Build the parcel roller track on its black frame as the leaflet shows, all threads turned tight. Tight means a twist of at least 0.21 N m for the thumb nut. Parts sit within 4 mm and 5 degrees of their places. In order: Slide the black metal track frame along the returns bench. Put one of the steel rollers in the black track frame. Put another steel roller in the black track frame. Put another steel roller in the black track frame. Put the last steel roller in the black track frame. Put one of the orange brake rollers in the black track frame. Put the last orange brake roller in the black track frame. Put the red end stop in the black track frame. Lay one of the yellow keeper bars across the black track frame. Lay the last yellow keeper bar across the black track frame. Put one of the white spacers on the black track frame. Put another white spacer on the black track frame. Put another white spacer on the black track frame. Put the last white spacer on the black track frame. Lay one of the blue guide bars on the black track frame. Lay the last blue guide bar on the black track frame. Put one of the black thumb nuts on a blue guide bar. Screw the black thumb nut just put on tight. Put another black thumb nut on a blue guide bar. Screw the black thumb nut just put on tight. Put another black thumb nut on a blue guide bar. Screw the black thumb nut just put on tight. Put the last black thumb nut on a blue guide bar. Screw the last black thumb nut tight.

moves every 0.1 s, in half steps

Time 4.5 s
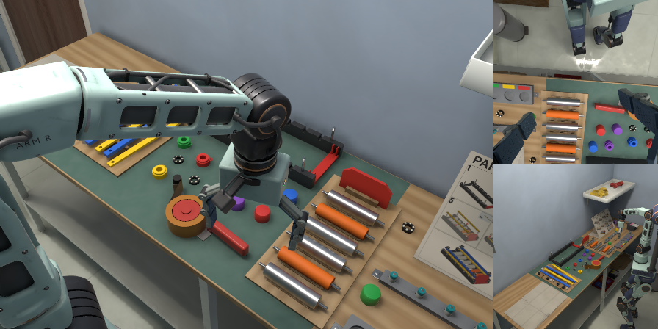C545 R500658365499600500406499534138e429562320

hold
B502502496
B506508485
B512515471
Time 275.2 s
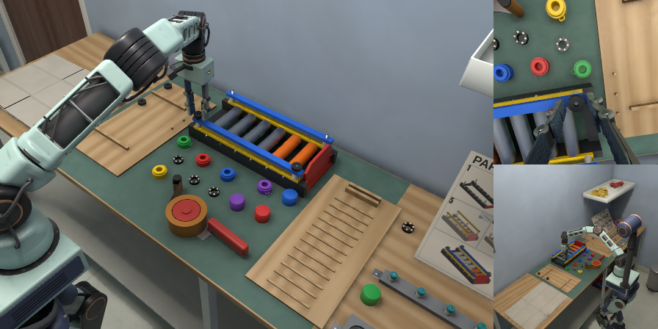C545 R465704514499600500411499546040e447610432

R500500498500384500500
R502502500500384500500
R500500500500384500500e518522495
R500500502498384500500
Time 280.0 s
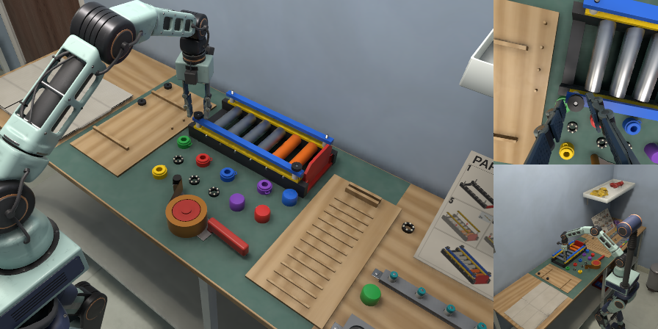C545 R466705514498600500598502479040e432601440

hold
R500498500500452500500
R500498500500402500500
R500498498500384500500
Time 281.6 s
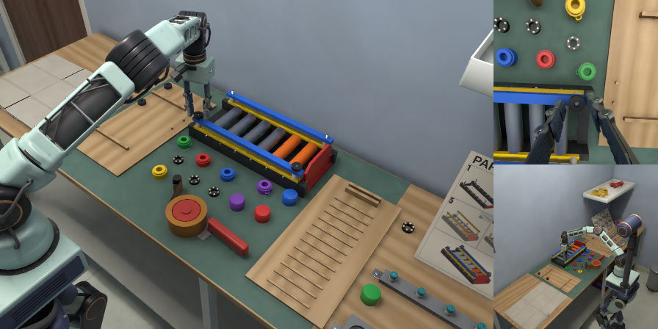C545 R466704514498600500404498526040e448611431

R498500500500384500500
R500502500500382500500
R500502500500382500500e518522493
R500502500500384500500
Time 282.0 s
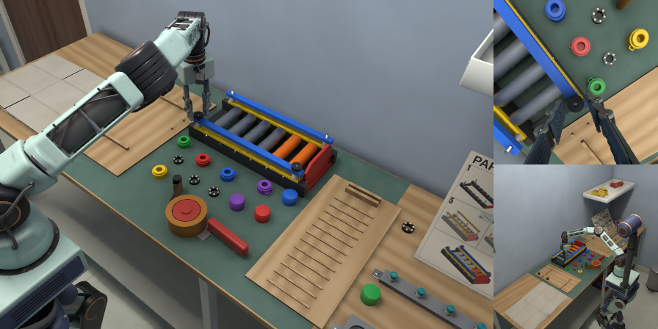C545 R465704514498600500419499442040e452616430

R500500500500386500500
R498500500500384500500e514522500
R500500500500384500500
R502502500500384500500
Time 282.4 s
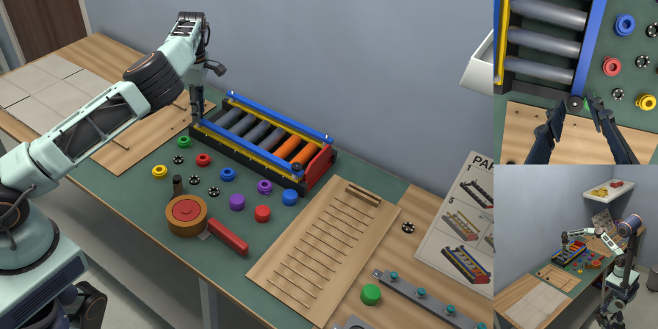C545 R466704514499600500492500400040e455620428

R500502500500384500500e512522500
R498504500498382500500
R500504500500390500460
R500502500500432500500
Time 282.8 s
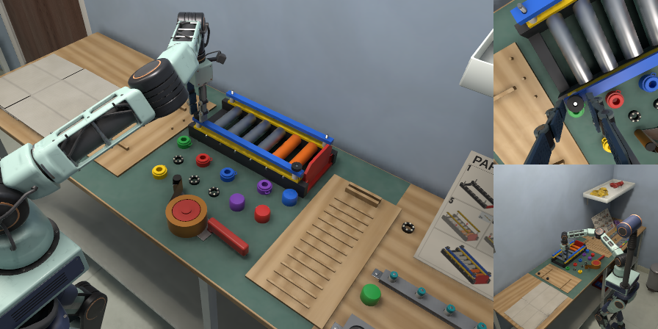C545 R465705514499600500567501426037e457624428

R500502500500476500500
hold
hold
hold
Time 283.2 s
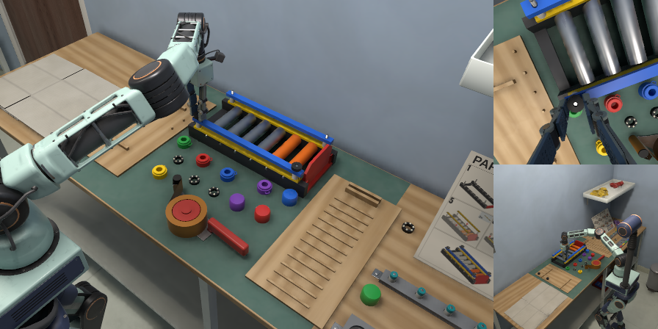C545 R465705514499600500570501429027e457624428

R500500498500508500500
R502500498500548500500e500498500
R502500498500592500500
R502500500500612500500
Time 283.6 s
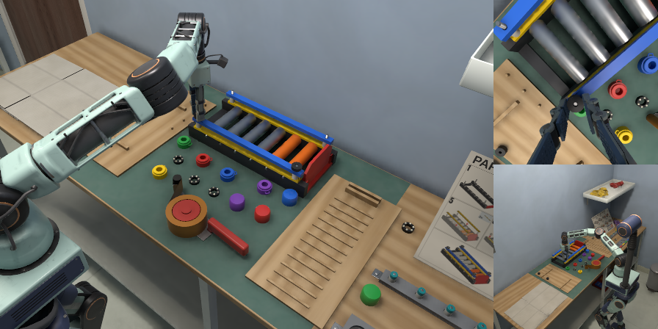C545 R465705514498600500531501405027e456623428

R502500498500616500500e490482504
R502500498500618500500
R502498498500618500500e490484504
R502498498500618498500
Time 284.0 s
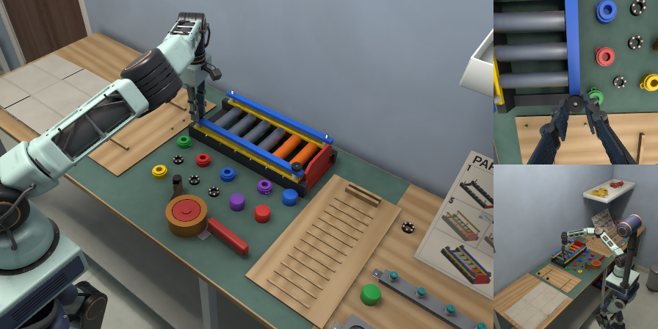C545 R465705515498600500447499415027e454619429

R502498498500616498500
R502498498500618498500e486480506
R502498496500618498500
R502498496500616500500
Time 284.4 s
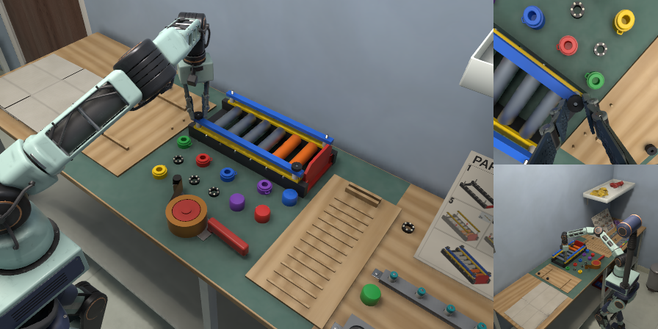C545 R465705515498600500401498487027e451615430

R502498496500618500500e484480506
R502498496498618498500
R500498496498616500500
R500498496498618500500e482482509
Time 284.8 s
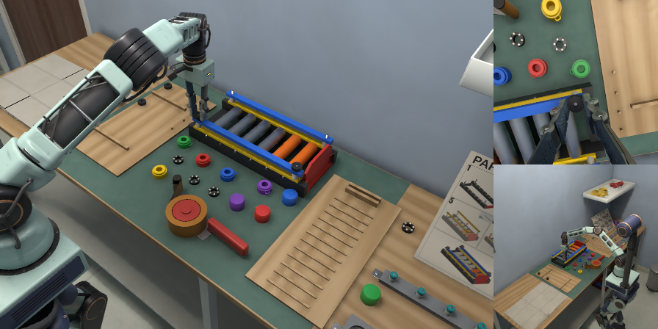C545 R466705515498600500426498568027e447611432

R500496496498618500500
R500496496498616500500
R500496498498618500500e478486511
R500496498498618500500
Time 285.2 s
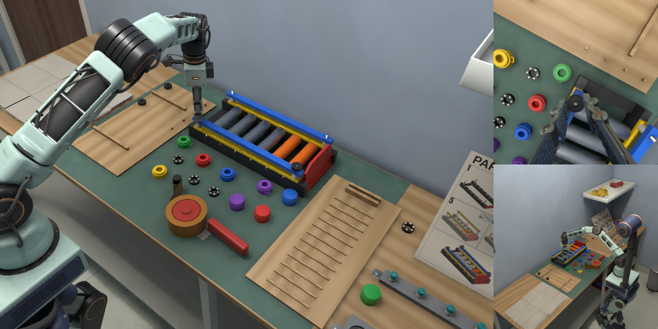C545 R466706514498600500506500600027e443607434

R498496498498618500500
R498496498498616498500
R498496498498618498500e476488513
R498496498498618500500
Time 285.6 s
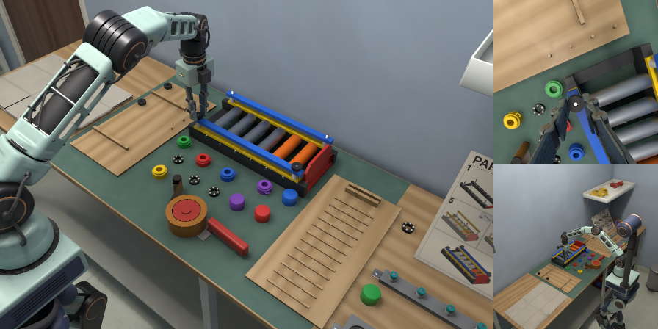C545 R466706514498600500581501559027e438604437

R498496500500616500500
R498494500500614500500
R498494500500606500513
R498494500500568500500
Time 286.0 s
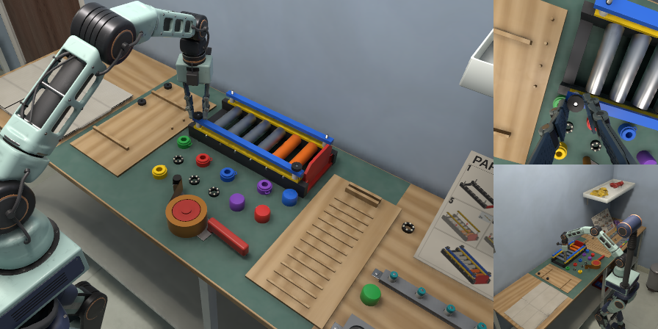C545 R465705514498600501599502483033e432602440

R500496500498524500500
R502502500498504500500
hold
hold
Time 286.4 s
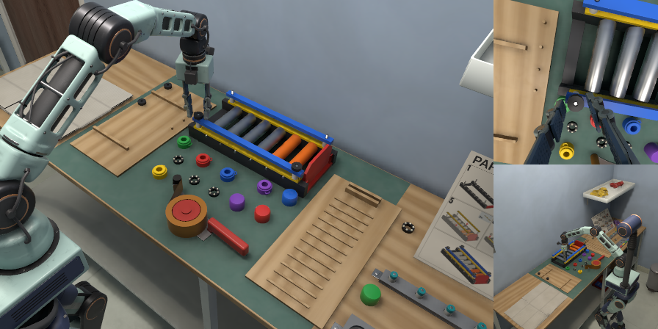C545 R465705514498600500598501478040e431602441

R500498500500450500500
R500498500500402500500
R502496498500386500500
R500498498500382500500e528508483
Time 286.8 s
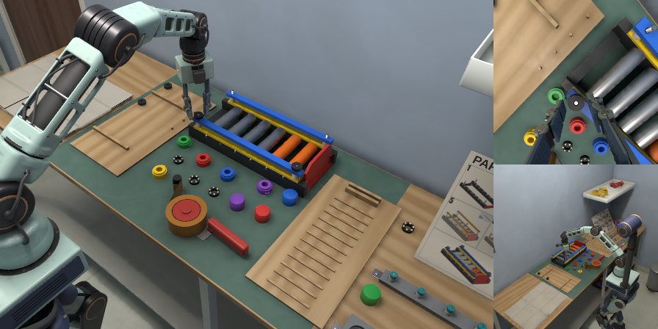C545 R465704514499600500589501545040e434602439

R500500498500382500500
R502500500500384502500
R500500500500384502500
R500502500500384500500e526514487
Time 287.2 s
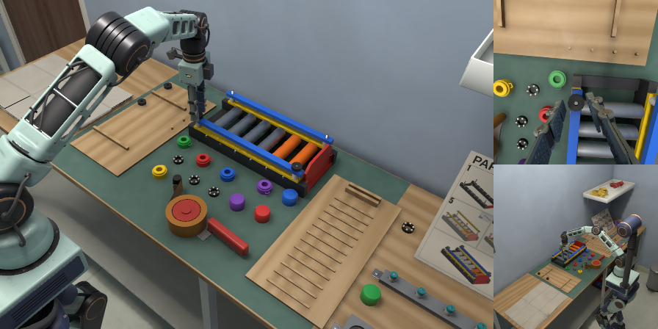C545 R465704514498600500522500598040e439605436

R500500498500382500500
R502500500500384500500
R500502500500384500500e522518489
R500502500500384500500
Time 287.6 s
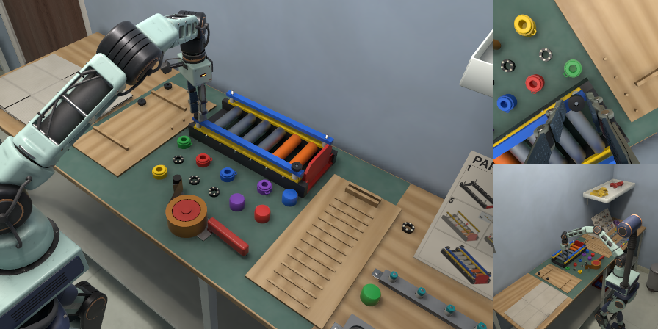C545 R465704514499600500439499579040e444608433

R500500500500384500500
R500500500500382500500e522520491
R500500500498382500500
R502502500498384500500
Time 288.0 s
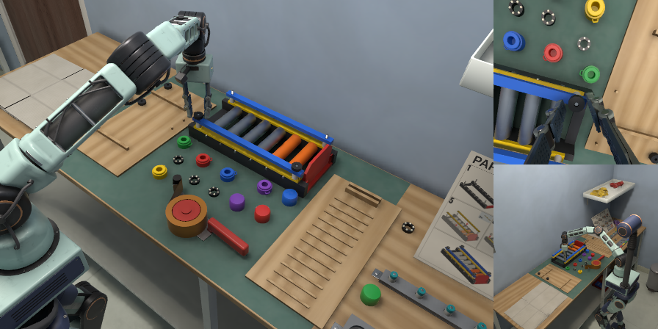C545 R466704514499600500400499503040e448612431

R500500500500384500500e520520491
R500502500500384502500
R500502500500382502500
R500504502500382500500e516522496
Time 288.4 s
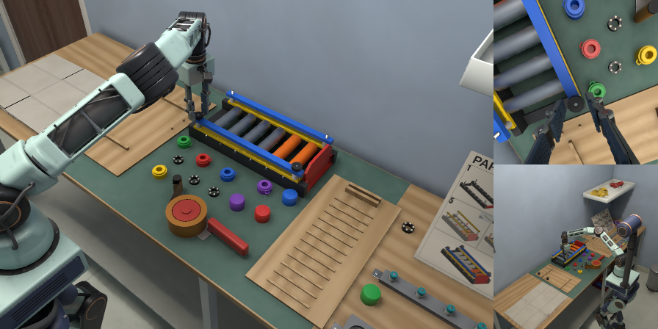C545 R466704514498600500434499425040e452616430

R498504500500384500500
R500506500500392500460
R500504500500434500500
R500500500500478500500
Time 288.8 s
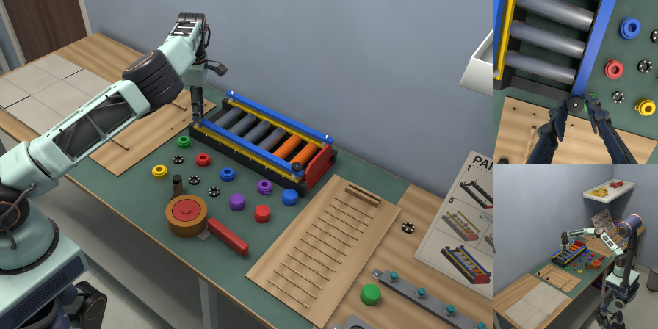C545 R466705515498600500491500400028e454620429

R500498500500496500500
hold
hold
R500498498500508500500
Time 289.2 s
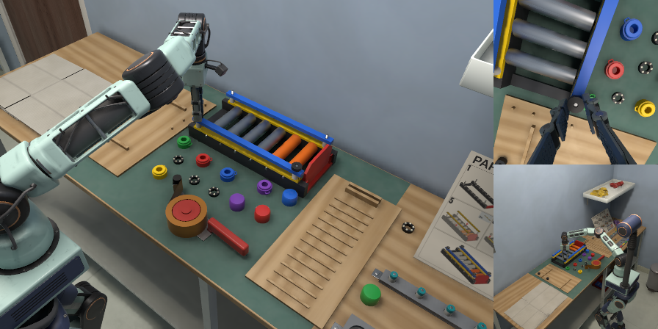C545 R466705515498600500491500400027e454620429

R500498498500548500500e498498500
R500498498500592500500
R500498498500612500500
R500498498500614500500e486478506
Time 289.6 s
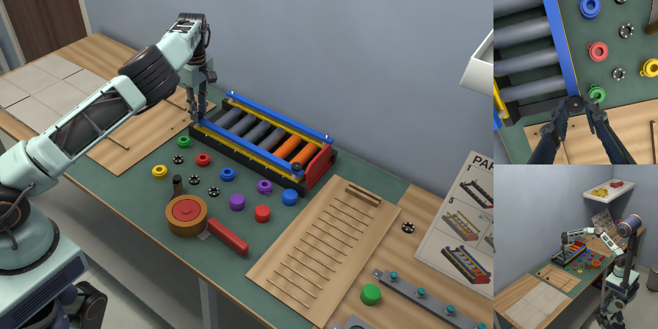C545 R466705514498600500432499427027e453617429

R500498498500614500500
R500498498500616500500e486482506
R500498498500616500500
R500498498500616500500
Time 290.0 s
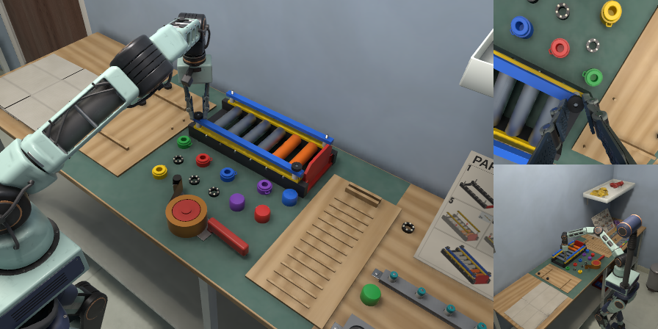C545 R465706514498600501400498505027e450613431

R500498498498614500500e482484511
R502498498498616500500
R502498498500614500500
R502496498500614500500e480482511
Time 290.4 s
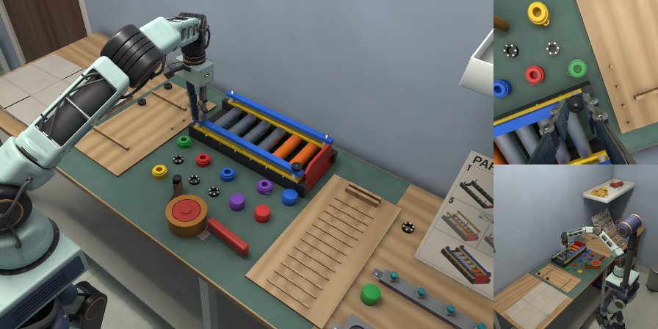C545 R465706514498600500438499579027e445609433

R500496498500616500500
R500496498500614500500e482486511
R500496498500616500500
R500496498500616500500
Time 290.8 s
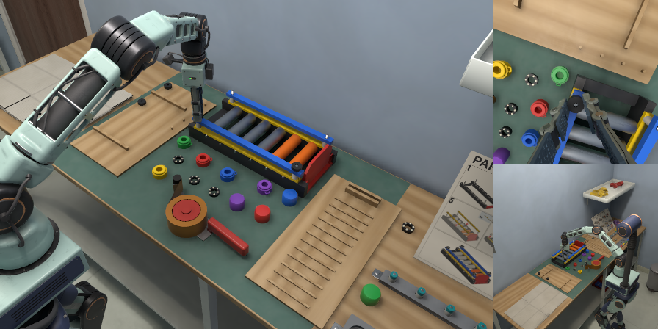C545 R465706514498600501519500598027e441606435

R500496498498618500500
R500496498498610500500e478490513
R500496498500570498500
R500496498500530498500
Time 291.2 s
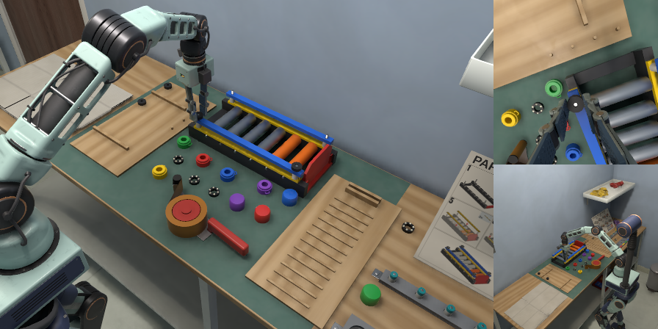C545 R466706514499600501571500570028e437604437

hold
hold
R500496498500534500500
R500496498500558500500
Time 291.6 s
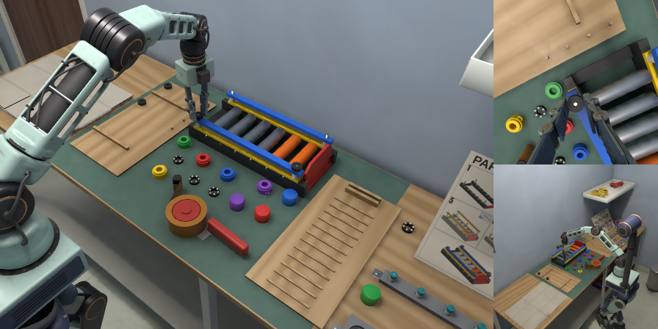C545 R466706514499600500581501558029e436603438

R498496500500544500500
hold
hold
hold
hold
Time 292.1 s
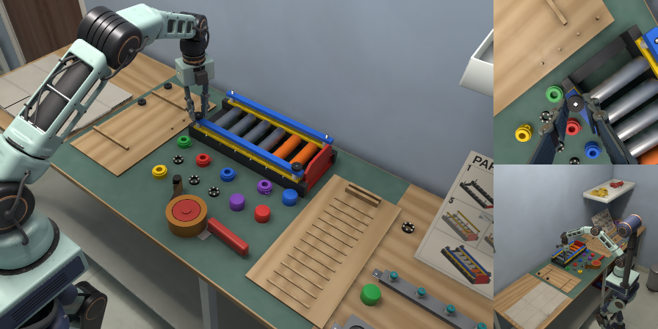C545 R466706514499600500588501547028e435603438

R500496500500530500500
R500496500500556500500
R500496500500542500500
hold
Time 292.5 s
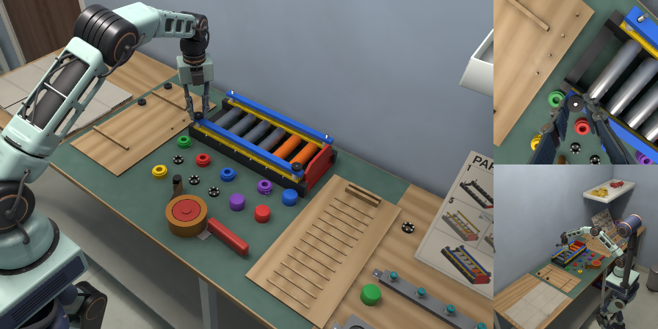C545 R466706514498600500598502522027e433603440

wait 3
R500494498
hold
hold
R500494498500548500500e496496500
R500492498500588500500
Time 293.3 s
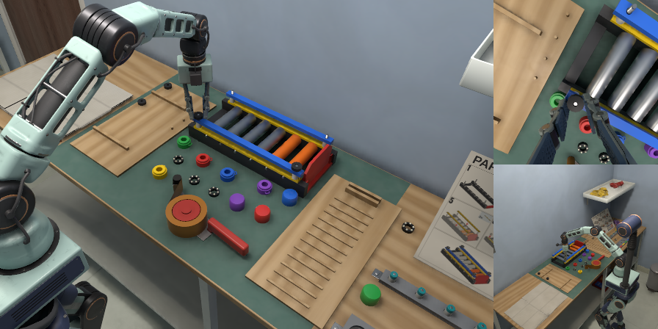C545 R466706514498600500600502500029e433602440

R498494500500570500500
R500494502500528500510
hold
hold
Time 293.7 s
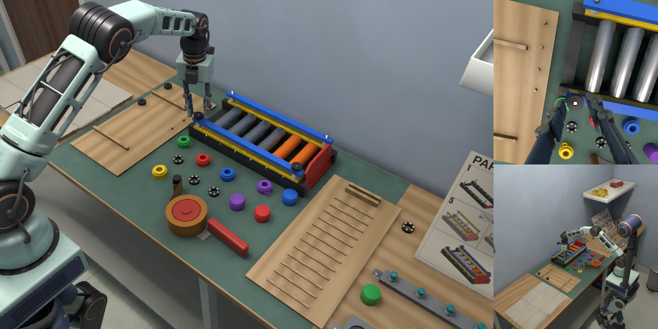C545 R466705514498600500598502479040e431602441

hold
hold
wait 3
R498504500
hold
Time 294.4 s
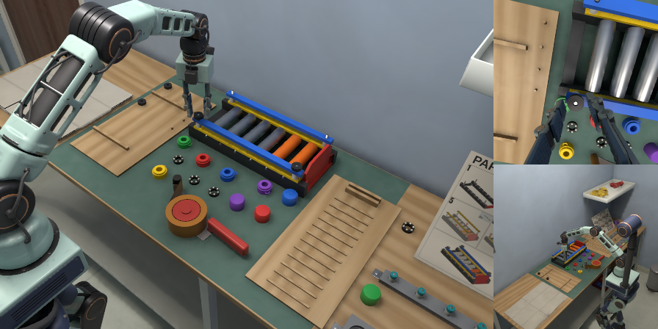C545 R465705514498600500598502479039e431602441

R500504500
hold
hold
hold
R500490500500498500500
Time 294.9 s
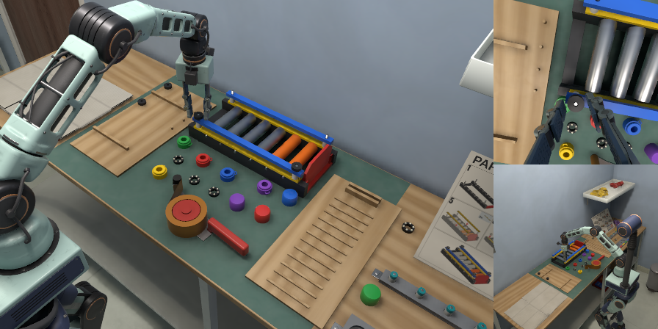C545 R465706514498600500598502479040e431602441

R498478502502494500500
R496456508504482498500
R492440514504466498500
R487426526506446496500
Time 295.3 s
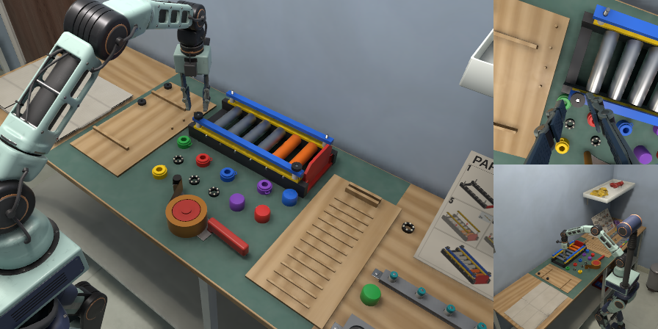C545 R465697516499600502600501493039e430598439

R481420537510430494500
R473430549510420492500
R470448561510418490500
R462474575510418488500
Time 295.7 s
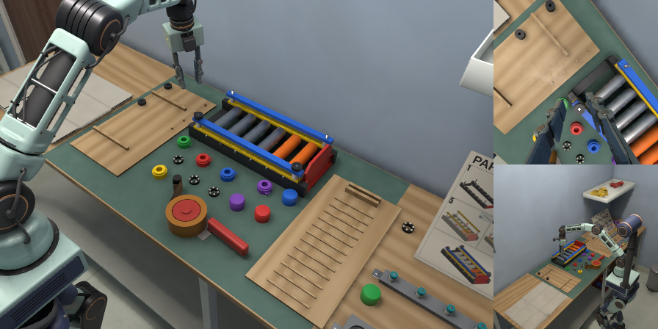C545 R460682527502599510587493548039e428596438

R455490585510418486500
R451498592509416482500
R453500591507418480500
R455502591507418478500
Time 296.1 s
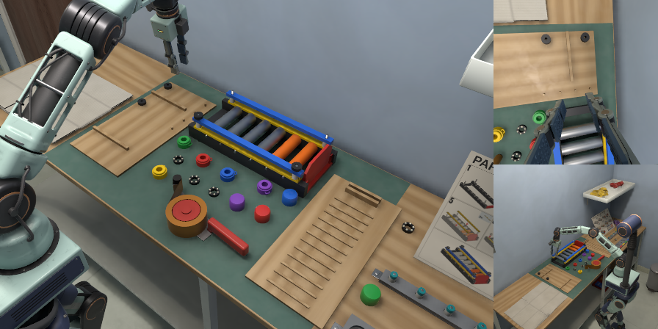C545 R450681546505598519541480589039e424603447

R455510589507418478500
R458526579507420476500e485550538
R464544571507420474500
R472564561507420472500
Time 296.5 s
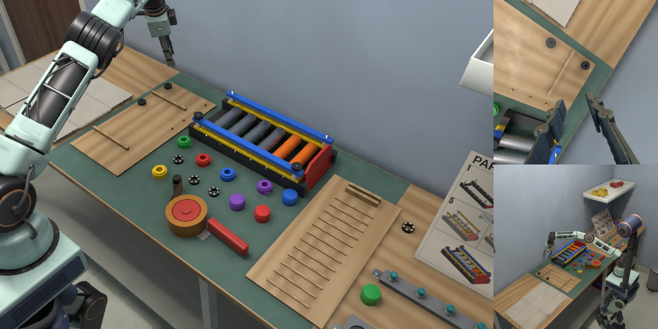C545 R441686563508596528478474594039e420615457

R474578555505422470500
R474588551505420466500
R474586551505424466500
R477580545503430468500
